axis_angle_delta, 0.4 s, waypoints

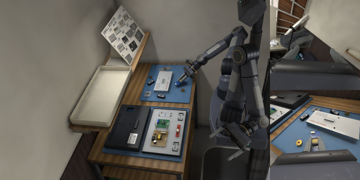R 412 -361 54, 70 42 -57, 52 -86 0, 19. L 115 466 373, 73 68 -7, 66 -67 35, 110. Base. Camera 139 1203 1370, 30 -70 -65, -95 -25 -17

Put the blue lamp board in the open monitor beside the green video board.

right position: 3.0 15.5 2.1; rotation: 0.01 -0.02 -1.00 14.5; gripper: 0.0
left position: 0.0 0.0 0.0
base: 0.0 0.0 0.0
